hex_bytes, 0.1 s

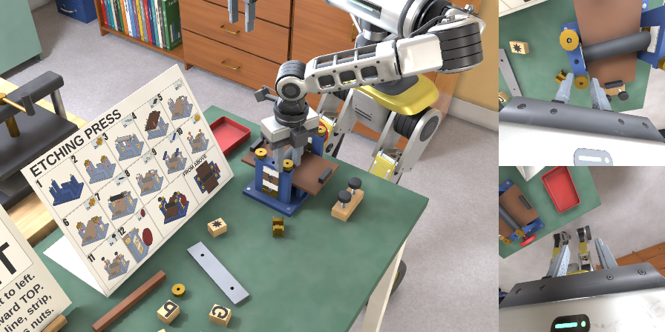R -17 639 1202, 1 100 0, -65 1 76, 48. L 83 789 865, 0 100 0, 88 0 48, 33. Base. Camera 1761, 0 68 73, 100 0 0

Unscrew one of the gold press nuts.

8008008008008008009007FD80080A7FD7FEAD5A39800800800
